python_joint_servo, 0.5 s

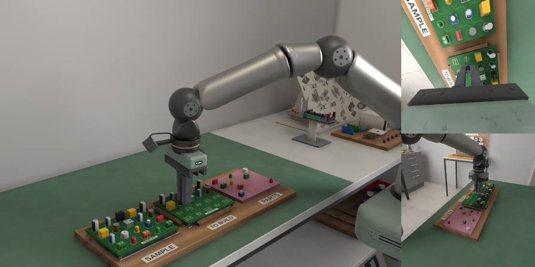R joints -53 50 12 63 -10 68 -15, 383 565 922, 0 0 -100, 98 -18 0, 10. Torso joints 477. Camera -306 1200 1397, 67 -67 -32, -70 -72 3
arm.servo_j([-0.922, 0.872, 0.204, 1.092, -0.173, 1.194, -0.269])
arm.gripper.move(0.010)
torso.move(0.477)

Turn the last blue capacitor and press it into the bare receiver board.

arm.servo_j([-0.920, 0.927, 0.240, 1.028, -0.206, 1.203, -0.430])
arm.gripper.move(0.000)
